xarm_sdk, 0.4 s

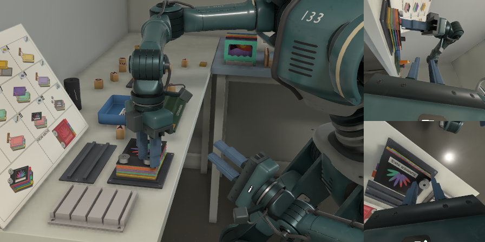R 434 24 61, 0 -1 -100, -49 87 -1, 34. L 295 74 91, 59 -73 34, -30 19 93, 24. Base. Camera 499 829 517, -15 -90 -42, -99 16 2
right.set_servo_cartesian([433.7, 23.6, 61.1, -179.6, -0.1, -150.5])
right.set_gripper_position(266)
left.set_servo_cartesian([294.8, 73.9, 91.4, 69.9, -6.2, 41.0])
left.set_gripper_position(185)
base.move(0.0, 0.0, 0.0)

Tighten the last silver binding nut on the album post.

right.set_servo_cartesian([434.4, 22.8, 61.2, -179.7, -0.2, -158.3])
right.set_gripper_position(173)
left.set_servo_cartesian([294.8, 73.8, 91.4, 69.9, -6.2, 41.0])
